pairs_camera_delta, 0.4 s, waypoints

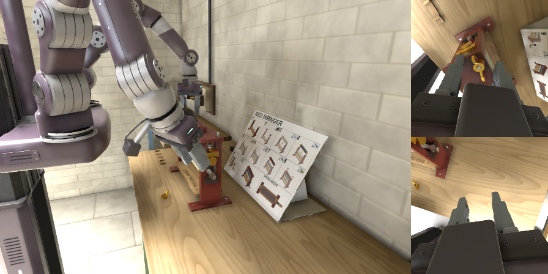R -22 51 571, 38 67 63, 71 22 -66, 40. L -65 -110 1120, 0 95 30, 95 10 -30, 50. Base. Camera 499, -1 -95 -30

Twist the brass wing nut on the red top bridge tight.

R: position x=+0 y=+0 z=+0 | L: position x=+0 y=+1 z=-1 rotation rx=-0.1 ry=+0.2 rz=-0.4 grip=-40 | base forward=+0 left=+0 turn_left=+0.0
